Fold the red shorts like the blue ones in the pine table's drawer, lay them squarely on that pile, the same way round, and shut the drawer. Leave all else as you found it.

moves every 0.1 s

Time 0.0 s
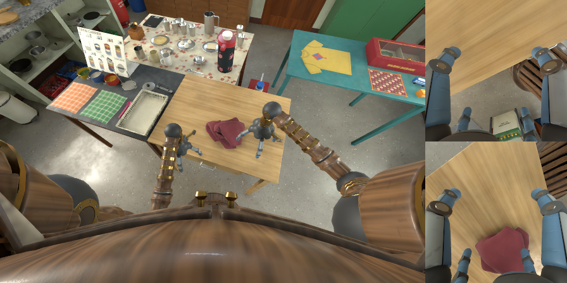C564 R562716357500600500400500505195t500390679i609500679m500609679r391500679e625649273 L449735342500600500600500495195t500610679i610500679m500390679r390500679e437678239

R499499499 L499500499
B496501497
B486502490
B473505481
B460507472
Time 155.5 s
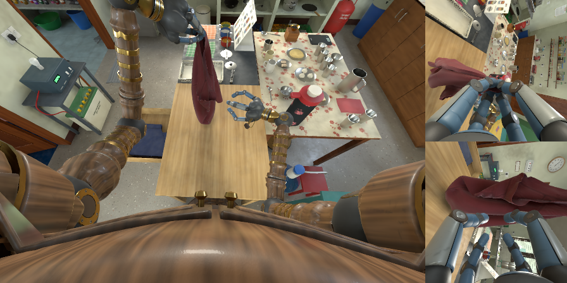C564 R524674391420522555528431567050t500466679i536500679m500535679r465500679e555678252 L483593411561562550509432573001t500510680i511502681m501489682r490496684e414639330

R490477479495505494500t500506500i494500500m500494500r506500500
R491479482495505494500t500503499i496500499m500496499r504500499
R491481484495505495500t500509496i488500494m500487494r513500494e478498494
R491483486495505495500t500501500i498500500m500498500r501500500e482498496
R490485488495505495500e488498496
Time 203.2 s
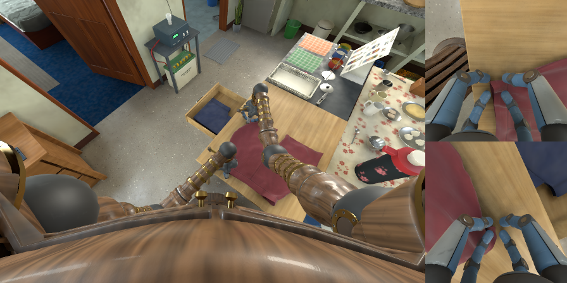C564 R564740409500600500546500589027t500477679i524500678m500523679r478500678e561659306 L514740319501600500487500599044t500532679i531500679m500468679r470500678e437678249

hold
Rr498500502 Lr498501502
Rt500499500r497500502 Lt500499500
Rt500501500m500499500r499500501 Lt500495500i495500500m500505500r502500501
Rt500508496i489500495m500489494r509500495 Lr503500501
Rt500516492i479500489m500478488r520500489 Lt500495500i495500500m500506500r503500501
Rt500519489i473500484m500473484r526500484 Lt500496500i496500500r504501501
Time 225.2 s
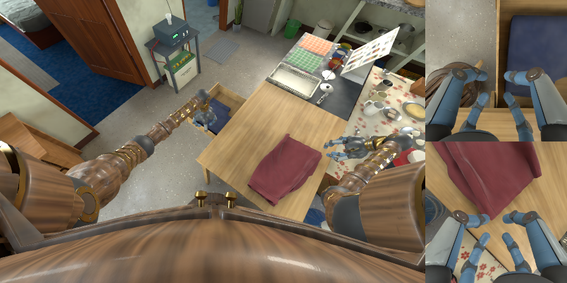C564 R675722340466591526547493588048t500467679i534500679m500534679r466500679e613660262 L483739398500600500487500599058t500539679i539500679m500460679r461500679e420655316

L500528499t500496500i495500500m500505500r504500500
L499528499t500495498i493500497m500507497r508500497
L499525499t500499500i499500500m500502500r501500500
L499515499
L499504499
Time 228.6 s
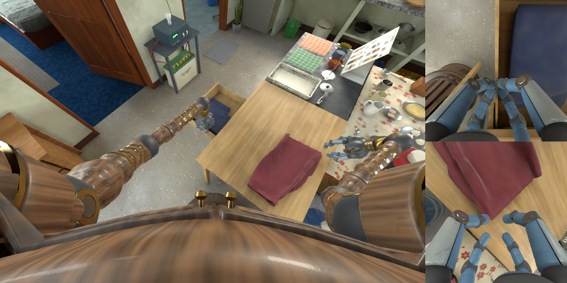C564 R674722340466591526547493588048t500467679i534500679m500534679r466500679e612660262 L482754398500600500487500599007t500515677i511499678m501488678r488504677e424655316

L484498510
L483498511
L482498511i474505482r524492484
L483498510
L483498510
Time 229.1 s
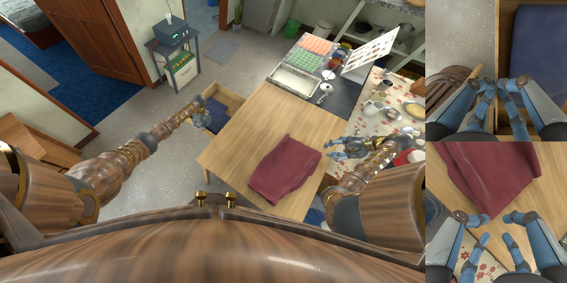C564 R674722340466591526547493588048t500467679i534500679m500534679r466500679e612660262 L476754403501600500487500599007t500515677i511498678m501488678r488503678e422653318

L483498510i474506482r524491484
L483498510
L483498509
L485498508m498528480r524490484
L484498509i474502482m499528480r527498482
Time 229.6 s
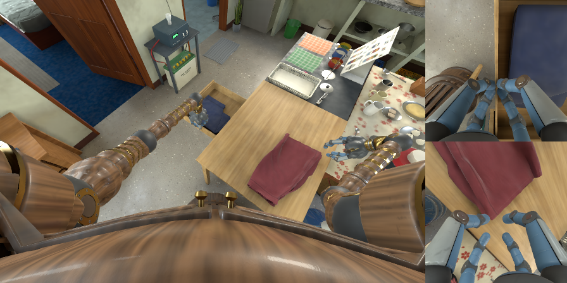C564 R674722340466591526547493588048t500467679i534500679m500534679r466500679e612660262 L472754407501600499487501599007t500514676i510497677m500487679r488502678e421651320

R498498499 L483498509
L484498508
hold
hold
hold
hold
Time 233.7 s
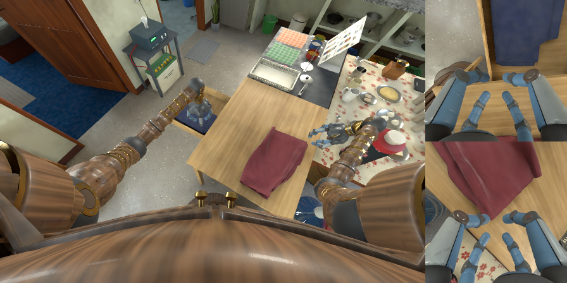C564 R656722361463591521536493593048t500467679i534500679m500534679r466500679e609660271 L476717395500600500487500599048t500534679i533500679m500466679r466500679e411654313

R476499521500496500500 B501496480
R474499522500496500500e499497510 B500495479
R473499522500496500500 B500495478
R473498521501496500500 B500495477
R471498522501495500500 B500495477
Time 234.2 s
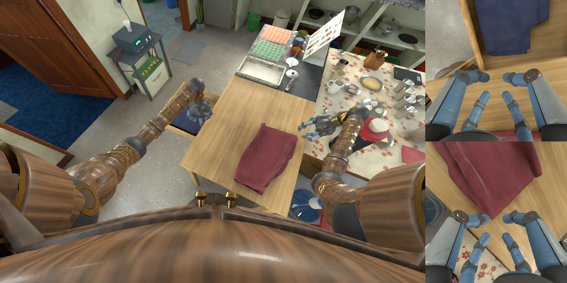C564 R643722372462591518529493595048t500466679i534500679m500534679r466500679e607660275 L476717395500600500487500599048t500534679i533500679m500466679r466500679e412654314

R469499522501495500500 B500495477
R469499522500496500500 B500495476
R468499521500496500500 B500495475
R468498520501495500500 B500495476
R467498520501495500500 B500495476
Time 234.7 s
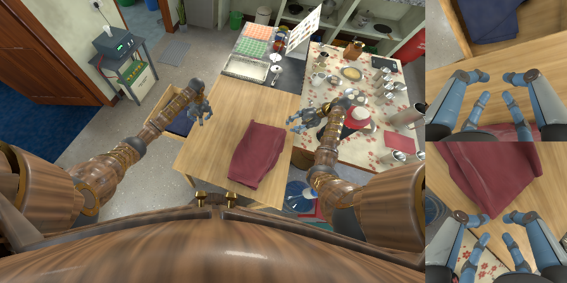C564 R625722386461591515520493598048t500466679i534500679m500534679r466500679e603659283 L477717395500600500487500599048t500534679i533500679m500466679r466500679e411654313

R467498520500495500500 B500495476
R467499519500495500500 B500495475
R467499519501496500500 B500495476
R467499517501496501500 B500495476
R467498516500495501500 B500495477
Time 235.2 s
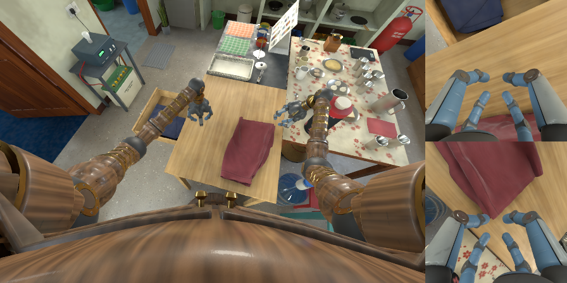C564 R607722397459591511511493599048t500466679i534500679m500534679r466500679e599657290 L477717395500600500487500599048t500534679i533500679m500466679r466500679e411654313

R467498516500495500500e497493516 B500496477
R467498515500496500500e496493515 B500496477
R468498514501496500500 B501495478
R469499513501496500500 B501495479
R471500512500496500500 B500496480
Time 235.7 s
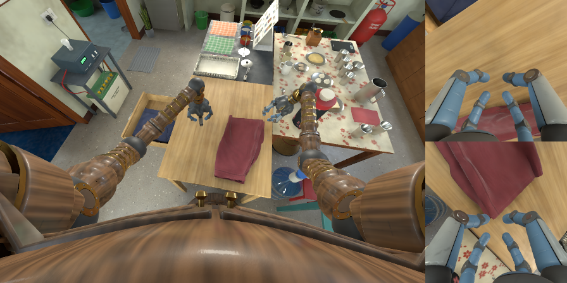C564 R590722406459591508502493600048t500466679i534500679m500534679r466500679e596655298 L477717395500600500487500599048t500534679i533500679m500466679r466500679e412654313

R472499511500496500500 B500496480
R472497509501497500500 B500496481
R473498508501497500500 B500496482
R475499508500497500500 B500497484
R477499508500497500500 B500497485
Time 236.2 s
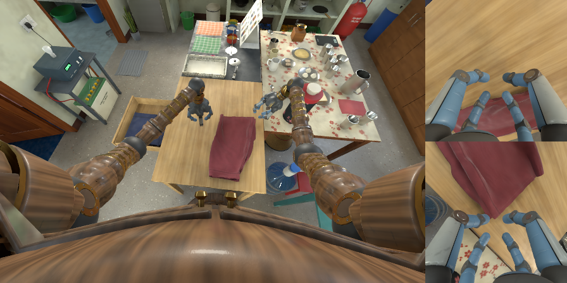C564 R576722411458591505496493600048t500466679i534500679m500534679r466500679e591652304 L477717395500600500487500599048t500534679i533500679m500466679r466500679e411654313

R478498507500497500500 B500497485
R480498505500498500500 B500497487
R482498504501498501500 B500498488
R484499503501498500500 B500498490
R486499503500498500500 B500498491
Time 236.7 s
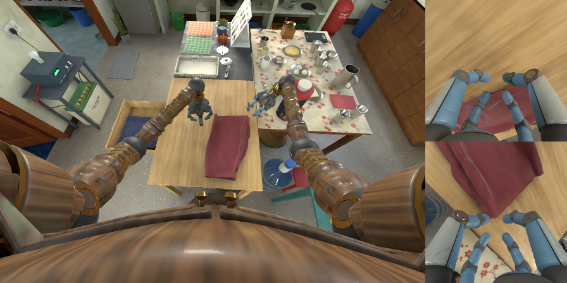C564 R565722415458591503491492599048t500466679i534500679m500534679r466500679e588651308 L477717395500600500487500599048t500534679i533500679m500466679r466500679e411654313

R488499503 B500498492
R491499502500499500500 B500499493
R492498501 B500499495
R494498500 B500499497
hold
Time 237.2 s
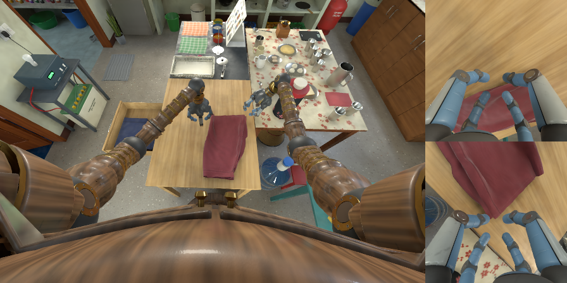C564 R561722416458591502490493599048t500466679i534500679m500534679r466500679e586650310 L477717395500600500487500599048t500534679i533500679m500466679r466500679e412654313

R499499499
hold
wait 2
Le507503499
L500499499e514508494
Le518509492
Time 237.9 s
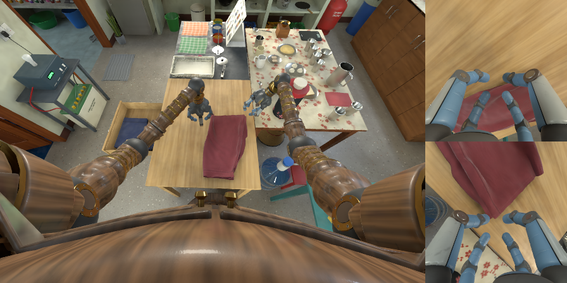C564 R561722416458591502490493599048t500466679i534500679m500534679r466500679e586650310 L477717395500600500487500599048t500534679i533500679m500466679r466500679e414656311

Le518508492
Le518508493
Le517507494
Le517506494
Le517505495
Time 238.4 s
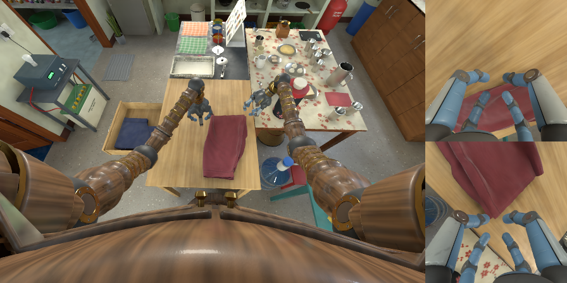C564 R561722416458591502490493599048t500466679i534500679m500534679r466500679e586650310 L477717395500600500487500599048t500534679i533500679m500466679r466500679e423661306

Le516505495
Le516504496
Le515503496
Le515502497
Le514502497
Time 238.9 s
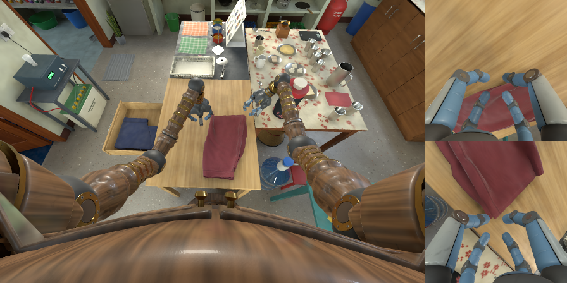C564 R561722416458591502490493599048t500466679i534500679m500534679r466500679e586650310 L477717395500600500487500599048t500534679i533500679m500466679r466500679e432664302

Re495498504 L499499499
Re490500505
Re488500505
Re488500505
Re488500505
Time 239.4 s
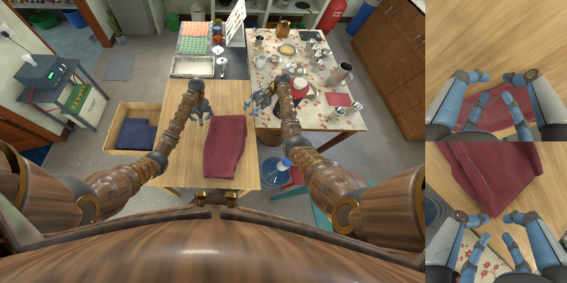C564 R561722416457590502490493599048t500466679i534500679m500534679r466500679e582651310 L477717395500600500487500599048t500534679i533500679m500466679r466500679e434665301

Re488500505
R494498486501498499500 L501499488500498499500
R487497466502495497500 L503499472500495498500
R483497451503494496500 L504499462501493498500
R481495448503493497500 L504499459501492498500
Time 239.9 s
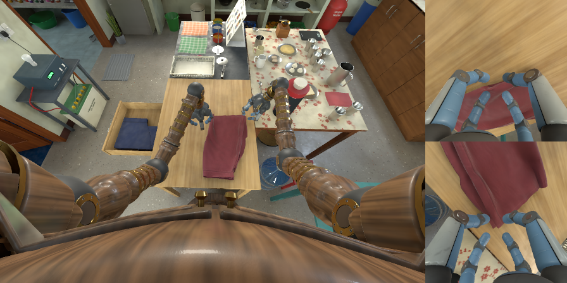C564 R557721407460592502485491598048t500466679i534500679m500534679r466500679e575661297 L478717387502600500482500598048t500534679i533500679m500466679r466500679e434669290

R481497449503493497500 L505500460500492498500
R482499452502493496500 L504501462499492498500
R482499453502492496500 L504502464499492497500
R483499454502492497500 L503501464500492497500
R484499454502492497500 L502501464500492498500
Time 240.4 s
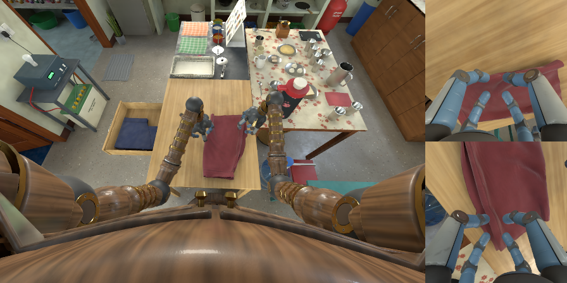C564 R548720379467594503470486594048t500466679i534500679m500534679r466500679e566673274 L480717365507600502465500594048t500534679i533500679m500466679r466500679e437676270

R484498454502492497500 L503501464500493498500
R484498456503492496500 L503501466500493498500
R485499457503493496500 L503500467500492498500
R486499458502493497500 L502501468500492497500
R487499459502493497500 L502501468500492497500
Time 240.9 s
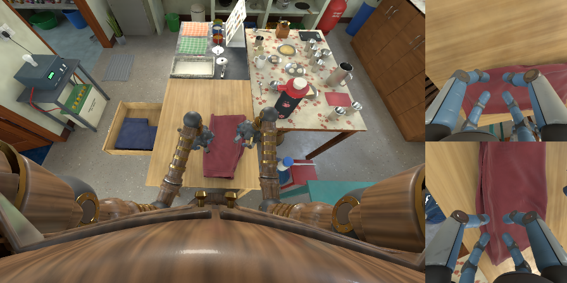C564 R540719356472596505456483588048t500466679i534500679m500534679r466500679e555678252 L482718347512599504452502587048t500534679i533500679m500466679r466500679e441678250

R487500460502493496500 L502501469499492498500
R488500461502492496500 L501502470499493498500
R489499462503492496500 L501502471500493498500
R489499463503493496500 L501501471501492498500
R489500464502493496500 L501501471500492498500
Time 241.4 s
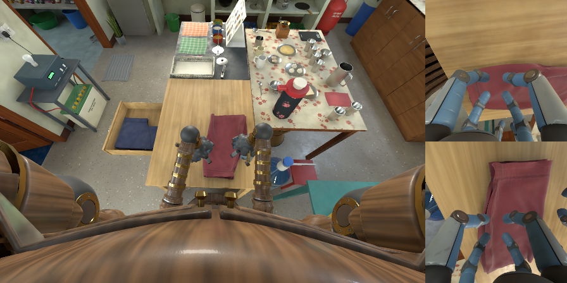C564 R535719337478597507444481581048t500466679i534500679m500534679r466500679e545677229 L483719333515599506440504580048t500534679i533500679m500466679r466500679e444676230

R490500465502493497500e498493463 L501502472500492497500e499493468
R491500466503494497500e504492462 L501503474500494498500e493493471
R492500466502494497500e504491463 L500504475e492493474
R493503467501496498500e508491466 L499506475
R493507469e508490467 L499508476
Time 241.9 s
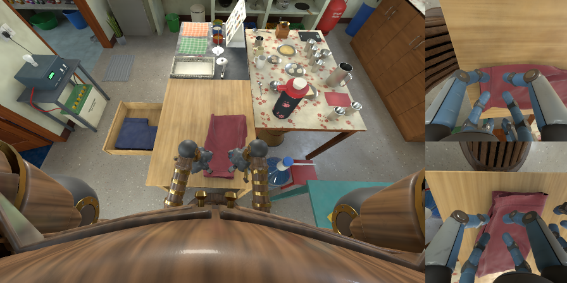C564 R529720318483598509434481573048t500466679i534500679m500534679r466500679e546672209 L483721318518598508433506574048t500534679i533500679m500466679r466500679e442672214

R494510470 L500509477
R495512472 L499509478
R496510479 L499507484
R498505490 L499503493
R499501498
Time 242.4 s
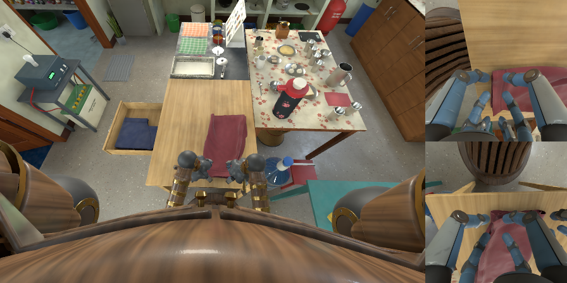C564 R527725306483598509434481573048t500466679i534500679m500534679r466500679e546667196 L483725309518598508433506574048t500534679i533500679m500466679r466500679e441668205

hold
L500500500
hold
L500500499
R500500499
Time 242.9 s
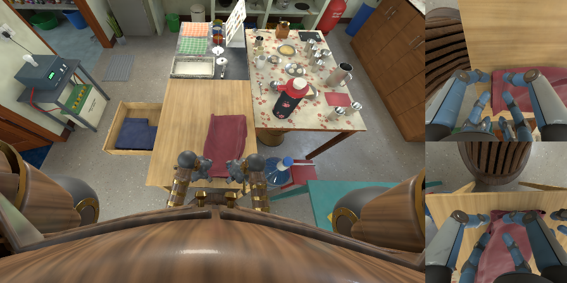C564 R527725306483598509434482573048t500466679i534500679m500534679r466500679e546667196 L483725309517598508433506574048t500534679i533500679m500466679r466500679e441668204

L501500499
hold
L500500500
hold
R500501500t500497500i503500500m500503500r497500500 L500501500t500503500i503500500m500497500r497500500
R499509500t500496500i504500500m500504500r496500500 L501509500t500504500i504500500m500496500r496500500
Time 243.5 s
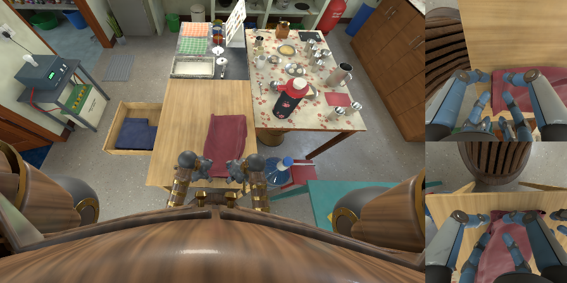C564 R527725306483598509434482573049t500466679i534500679m500534679r466500679e546667196 L483725309517598508433506574049t500534679i534500679m500466679r466500679e441668204

R498517500 L502517500i504500500
R498521500 L502521500
R498520500 L502520501
R498517500 L502517501
R498514499 L502514500
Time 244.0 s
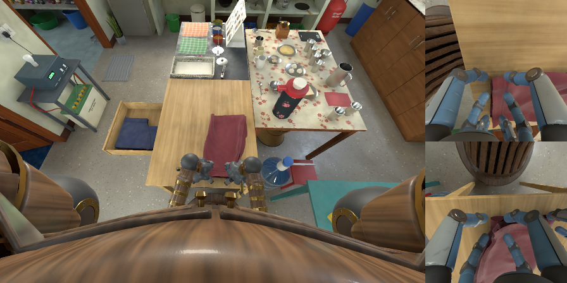C564 R526735306483598509434482573056t500463679i537500679m500538679r462500679e547667196 L484735309517598508433506574055t500538679i538500679m500463679r463500679e440669205

R499510500 L502510500e503499498
R499507499t500502500i497500500m500497500r504500500 L501506499t500497500i497500500m500503500r503500500
R499503500t500505500i495500500m500495500r506500500 L501503500t500495500i495500500m500505500r506500500
R498502501i495500500 Lt500495500m500505500
R498502502t500503501i495500500m500495500r506500500 L501502501t500495500i496500501m500506500r506500500
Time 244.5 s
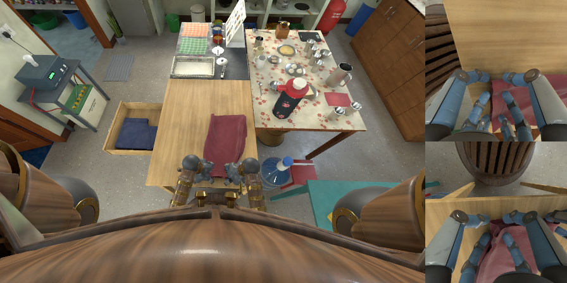C564 R525739306483598509434482573047t500468678i534500679m500534679r467500679e547667197 L485739310517598508433506574047t500533679i533500678m500466679r467500679e441669205

Rt500503501i495500500m500495500r506500500 Lt500495500i496500501m500506500r506500500
R499502501t500503501i494500500m500495500r506500500 L501501501t500495500i496500501m500506500r506500500
R498503501t500504501i494500500m500494500r506500500 L501502501t500495500i496500501m500506500r506500500
Rt500504501i494500500m500494500r507500500 L501502501t500495499i495500500m500506499r507500499
R498502501t500503500i494500499m500494499r507500499 L501502502t500494500i496500500m500507499r507500499
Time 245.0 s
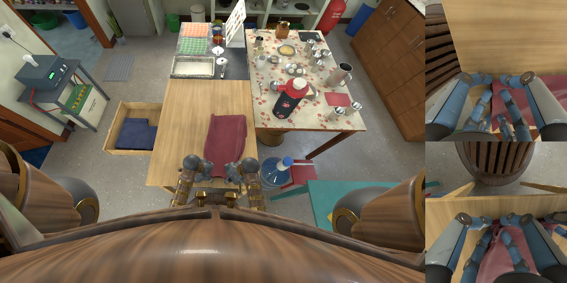C564 R525739307483598509434482573033t500475678i526500679m500527679r475500680e547667197 L485739310517598508433506574032t500526679i525500678m500474679r474500680e441669206

R498503502t500504500i494500499m500494499r507500499 Lt500495500i496500500m500506499r507500499
Rt500504500i494500499m500494499r507500499 L501501501t500495500i497500501m500506500r507500499
R499502501i495500500m500494500r506500500 L501501501t500494500i497500501m500506500r507500499
R499502501t500502501i495500500m499494499r506500499 Lt500494500i496500501m500506500r508500499
R498502501t500503501i495500500m499493499r507501499 L500502501t500494500i496500501m499507499r503500499
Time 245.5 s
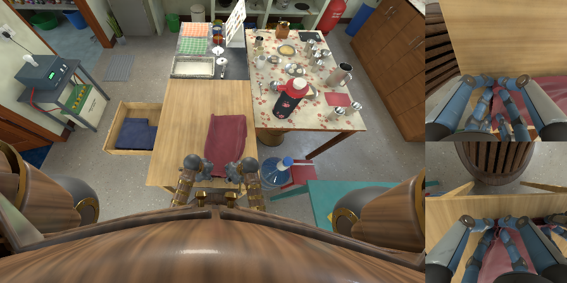C564 R524739307483598509434482573023t500480678i520500679m501523680r482499680e547667198 L486739310517598508433506574020t500519680i520500679m501480680r479500680e441669206

R498503501t500503501i494500499m499492499r507501499 L501502501t500493499i495500500m499508498
Rt500503501i493501499r507501499 L501503501t500493499i495500500m499509498r502500498
R499503501t500504501i492501499m500497499r507502499 Lt500493499i495500500m499509498
Rt500505500i492501499m500498498r502502499 L500503501t500493499i495500500m499503499
Rt500505500i497501498 L500503501t500498499i494500500m499502498
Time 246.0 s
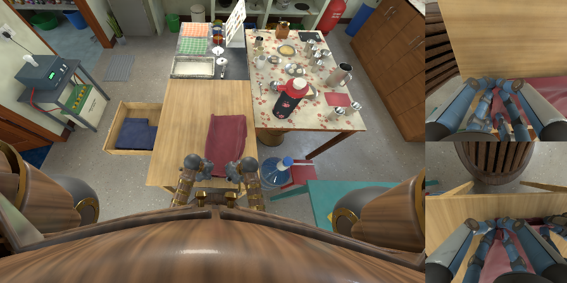C564 R524739308483598510434482573013t500487679i516499682m500520681r488499680e547668198 L486739311518598508433506574008t500512681i514500680m501484681r478500680e441669207

Rt500506499 Lt500499498i495500499
Rt500506500 Lt500489494i488500493m500517492r514500493
Rt500506500 Lt500482490i479500486m500527485r525500486
Rt500504497i490500495m500491496r508500496 Lt500477486i472500479m501535478r532500480
Rt500511492i478500488m500479489r520500489
